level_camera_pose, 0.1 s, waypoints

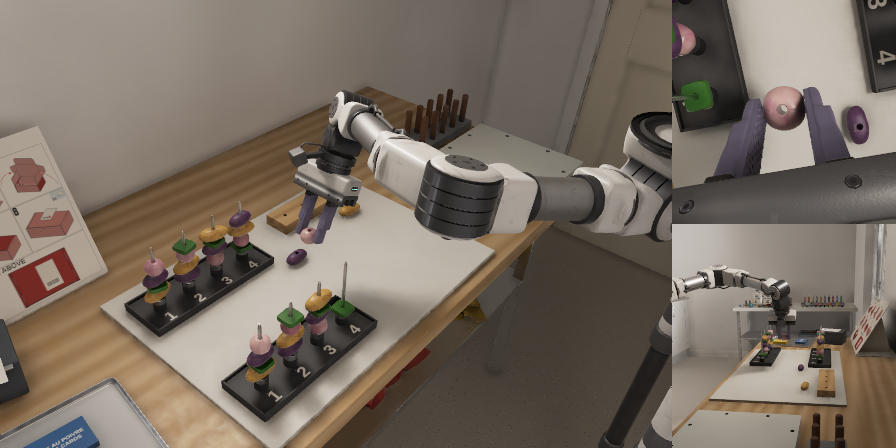R -15 677 913, -28 90 -32, -76 -1 65, 30. Base. Camera 1643, 3 58 81, 100 -5 0
R496669478472590468424499565030 B500500500

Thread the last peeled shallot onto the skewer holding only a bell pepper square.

R506662463472590468424500565029
